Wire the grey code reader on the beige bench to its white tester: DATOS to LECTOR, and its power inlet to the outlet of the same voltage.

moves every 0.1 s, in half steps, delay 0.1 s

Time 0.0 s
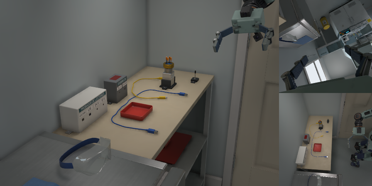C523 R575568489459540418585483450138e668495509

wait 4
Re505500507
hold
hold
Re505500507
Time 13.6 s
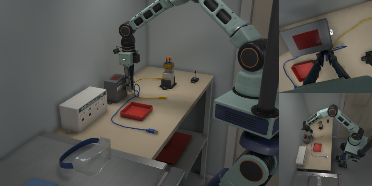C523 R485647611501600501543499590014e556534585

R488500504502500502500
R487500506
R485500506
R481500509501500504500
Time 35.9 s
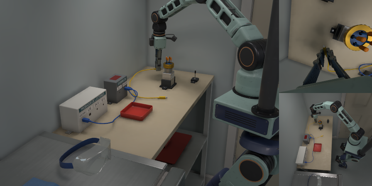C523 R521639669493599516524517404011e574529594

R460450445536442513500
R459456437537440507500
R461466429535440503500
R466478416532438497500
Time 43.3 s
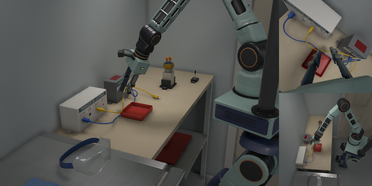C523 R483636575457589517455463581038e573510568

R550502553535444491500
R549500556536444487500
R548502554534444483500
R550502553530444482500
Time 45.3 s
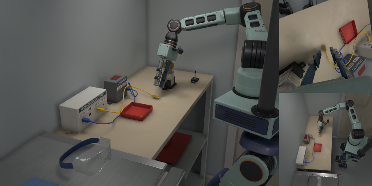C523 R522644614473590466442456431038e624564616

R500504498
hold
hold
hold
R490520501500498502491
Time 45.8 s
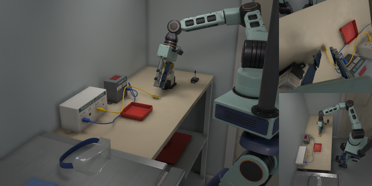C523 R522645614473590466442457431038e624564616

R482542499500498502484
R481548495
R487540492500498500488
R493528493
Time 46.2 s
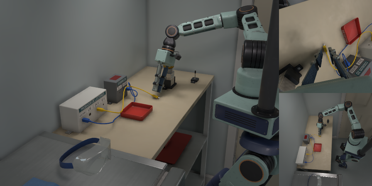C523 R519653614472590466443456430021e620569617

R495516495
hold
hold
hold
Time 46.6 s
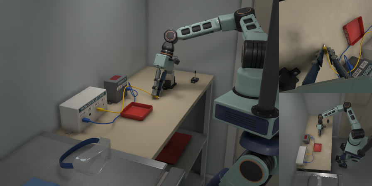C523 R518656613473590466444456430021e620570618

R500500500500500500479
hold
hold
hold
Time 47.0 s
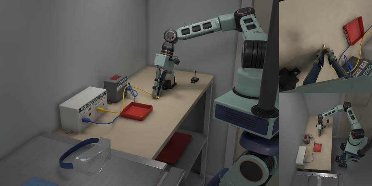C523 R518656613473590466444456430011e620570618

hold
hold
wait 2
R503476504500502500500
R505452507502506500500e515470492
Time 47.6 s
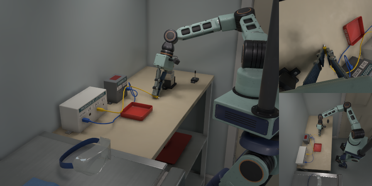C523 R518655613473590466444456430011e620569617

R499444504512524496500e516438484
R490448497519544493500e506406473
R482460490523556495500e492382459
R480472489526562498500e472372447
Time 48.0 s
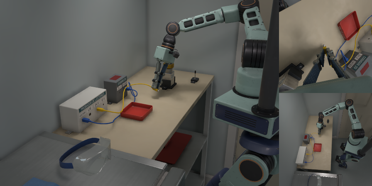C523 R517644613469593482427465441011e621550612

R478482489523564503500
R478486489517564508500
R478488487510562513500
R478490485504560514500e412402408
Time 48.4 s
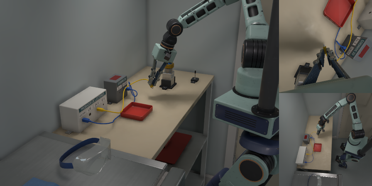C523 R512640610464593513409468475011e608525597

R478490485498562516500e410418408
R473488484493566519500e426446424
R475492483483568523500
R473496482477566524500
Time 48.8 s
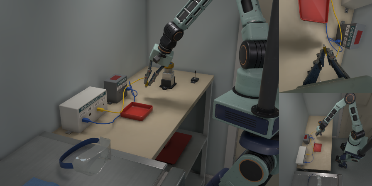C523 R507638607461588527412456519011e593512581

R475498481473564522500
R475498481471562520500
R475498481468562517500
R473496482466562513500e490514516
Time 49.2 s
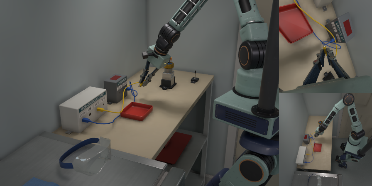C523 R501638603461588528440452564011e589513582

R475496481465562509500e489518520
R477496481464562505500e485520520
R477496481464562499500e479524521
R477494481464560491500e471530524
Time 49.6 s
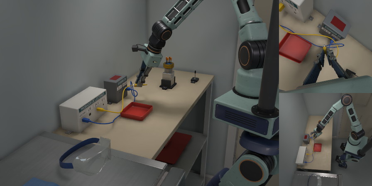C523 R496637599467592522481471594011e586518586

R477496481467560485500e461534524
R473496482469560482500
R466498489473556482500
R459504498479548481500
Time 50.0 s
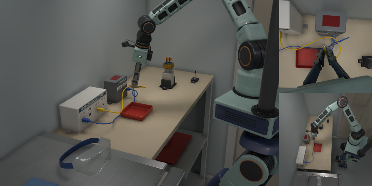C523 R490635595485598509524495597011e576526591

R460508504486534486500
R465510507493518493500
R475508510
R485506506500502500500
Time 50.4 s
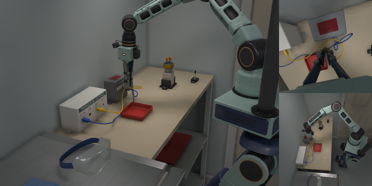C523 R482637596496600501544501590011e566533592

R494502503
hold
hold
hold
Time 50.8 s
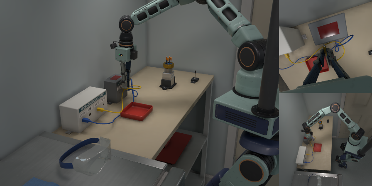C523 R481637597495600502544500590011e565534592

hold
hold
R499516504502502500500
R497532507
R497534505e492520511
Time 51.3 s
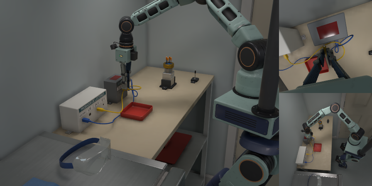C523 R480641597496600502545500589011e564535592

R498526502
R500516500
R500510500
hold
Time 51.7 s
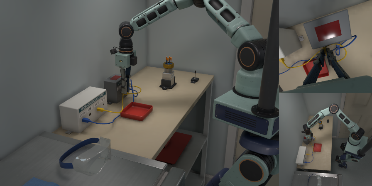C523 R480645598496600503545500589011e563538594

hold
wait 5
R496498503
R492498503
R492500503
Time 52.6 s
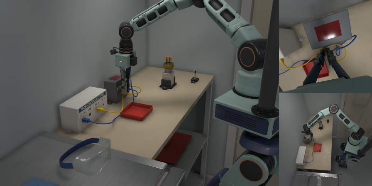C523 R480645598496600503545500589011e562538594

R492500503
R491502505
R489502506
R489502508
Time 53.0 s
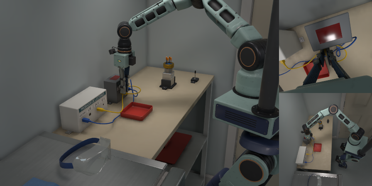C523 R479645598496600502545500589011e561539594

R485502508501500504500
R483502509
R481504511503500506500
R479504511
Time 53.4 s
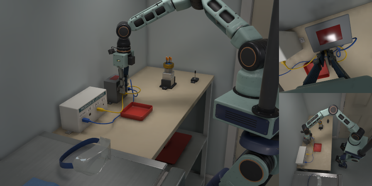C523 R478645599496600502545500589011e560540594

R481502511
R481502511
hold
hold
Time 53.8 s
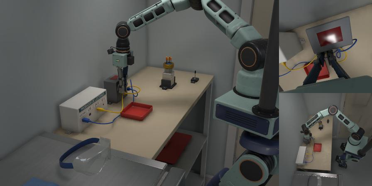C523 R477645599496600502545500589011e560541594

R493502505502500502500
R502502500500500500500
R504502497
hold
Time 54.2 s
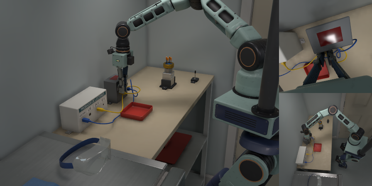C523 R477645599496600502545500589011e560540594

R504502499
hold
R504502499500500498512
hold
hold
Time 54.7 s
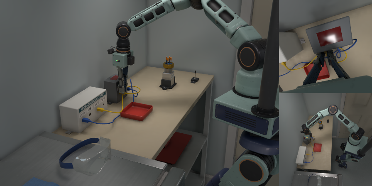C523 R477645599496600502545500589014e560540594

hold
R502496498500500500503
R511480494
R523458489500500502510
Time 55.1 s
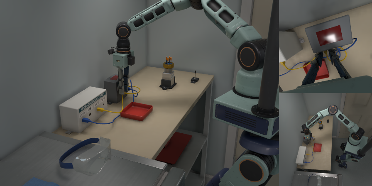C523 R478644599496600502545500589026e562538593

R538438482506500511500e562434485
R549428475511500523515e591408471
R555428474515502530500
R553436474515500532514
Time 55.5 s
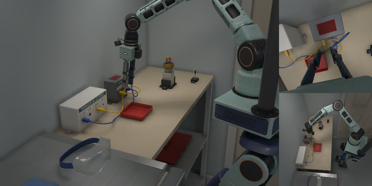C523 R487631594484598508545500589046e579520586

R547446477515500532500
R543454478515500530508
R534466481511500523500
R523476489506500515500
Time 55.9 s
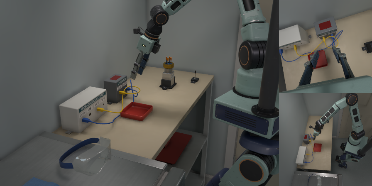C523 R497620589462590520545500589060e594503566

R512488496503500508500
R504498499
hold
hold
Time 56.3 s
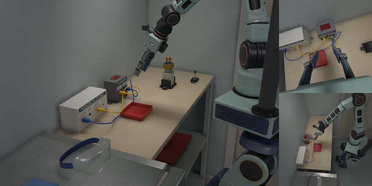C523 R499618588457588522545500589060e596501561

hold
hold
hold
hold
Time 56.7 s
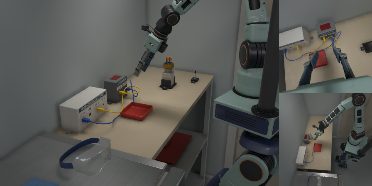C523 R499618588458588522545500589060e596501561

hold
hold
hold
hold
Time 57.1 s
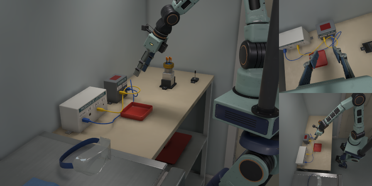C523 R499618588458588522545500589060e596501561

hold
hold
hold
hold
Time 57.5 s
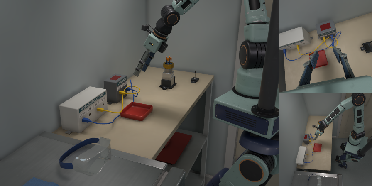C523 R499618588458588522545500589060e596501561

done
